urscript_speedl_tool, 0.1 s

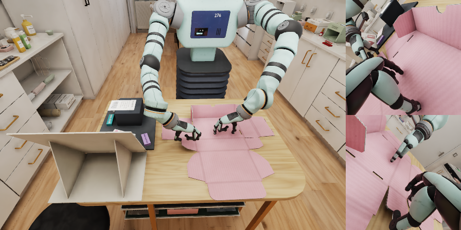R 61 540 488, 13 99 -3, 98 -13 -12, 30, tips 12 9 91, 13 67 91, 5 36 62. L 222 552 550, 0 100 0, 100 0 7, 44, tips 11 -1 104, 13 -79 104, 5 -37 62. Base. Camera 565, 0 64 77, 100 0 0

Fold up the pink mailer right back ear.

speedl(in_tool([0.008, 0.042, -0.046, 0.00, 0.00, 0.00]), a=5) # right
rq_move(210) # right
set_thumb([0.000, 0.000, 0.000]) # right
set_index([0.000, 0.000, 0.000]) # right
set_middle([0.000, 0.000, 0.000]) # right
speedl(in_tool([0.003, -0.001, -0.002, 0.00, 0.00, 0.00]), a=5) # left
rq_move(126) # left
set_thumb([0.000, 0.000, 0.000]) # left
set_index([0.000, 0.000, 0.000]) # left
set_middle([0.000, 0.000, 0.000]) # left
set_base([0.000, 0.000, 0.00])
